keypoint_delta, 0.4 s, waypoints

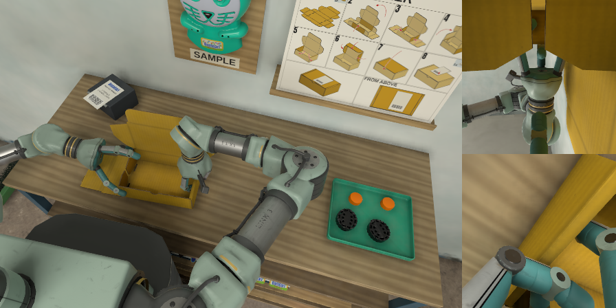R -66 849 448, 2 100 0, -99 2 15, 33, tips 0 31 90, 17 13 147, -18 12 146. L -254 799 473, 95 27 -15, 0 48 88, 135, tips 0 85 144, 73 -44 143, -49 -28 152. Base. Camera 884, 3 84 54, 100 -4 0

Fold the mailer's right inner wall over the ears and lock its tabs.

R502511501488500498517500494t500499506i495491497m503491497 L503501500500489479500511522t500483506i481515508m509505497 B500499500
